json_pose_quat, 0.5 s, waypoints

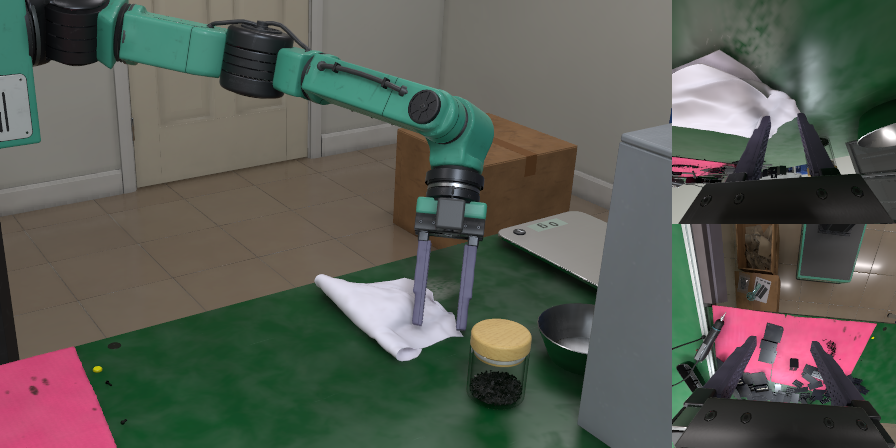R 398 -281 267, 0 0 -100, 0 100 0, 80. L 580 443 17, 40 -39 -83, 68 74 -2, 39. Camera 1280 -154 523, -77 50 -39, 53 84 2
{"right": {"position": [0.398, -0.281, 0.267], "rotation": [0.001, 0.000, -1.000, 0.000], "gripper": 0.080}, "left": {"position": [0.580, 0.443, 0.017], "rotation": [0.270, 0.344, 0.892, -0.114], "gripper": 0.039}}

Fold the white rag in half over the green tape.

{"right": {"position": [0.398, -0.282, 0.267]}, "left": {"position": [0.579, 0.442, 0.012], "rotation": [0.270, 0.344, 0.892, -0.112], "gripper": 0.029}}
